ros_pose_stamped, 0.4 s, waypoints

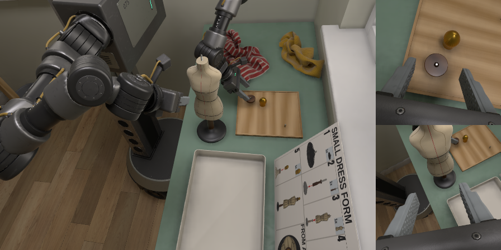R 384 -327 1204, 5 66 -75, 100 -9 -1, 59. L 501 44 853, 59 12 -80, 19 -98 -1, 64. Camera 657 -746 1745, -31 51 -80, 93 33 -14
right_pose: {position: {x: 0.3837, y: -0.3270, z: 1.2042}, orientation: {x: -0.691, y: -0.628, z: -0.259, w: 0.245}}
right_gripper: {position: 0.0589}
left_pose: {position: {x: 0.5010, y: 0.0443, z: 0.8525}, orientation: {x: -0.943, y: -0.091, z: -0.317, w: 0.034}}
left_gripper: {position: 0.0638}

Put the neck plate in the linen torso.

right_pose: {position: {x: 0.3842, y: -0.3266, z: 1.2043}, orientation: {x: -0.691, y: -0.629, z: -0.259, w: 0.245}}
right_gripper: {position: 0.0594}
left_pose: {position: {x: 0.5219, y: 0.0483, z: 0.8128}, orientation: {x: -0.943, y: -0.091, z: -0.318, w: 0.032}}
